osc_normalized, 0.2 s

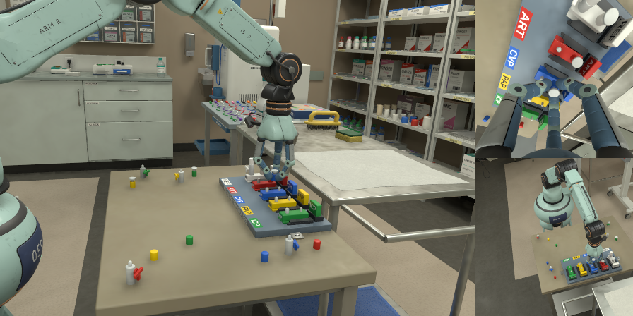R 597 90 73, 1 1 -100, 100 0 1, 9, tips 0 -13 146, 11 6 147, -11 6 146. Base. Camera 262 -757 374, 26 92 -28, 96 -26 4

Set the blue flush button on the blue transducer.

[0.048, -0.051, -0.054, 0.000, 0.000, 0.000, 1.00, 0.000, 0.000, 0.000, 0.000, 0.000, 0.000, 0.000, 0.000, 0.000, 0.000, 0.000, 0.000]
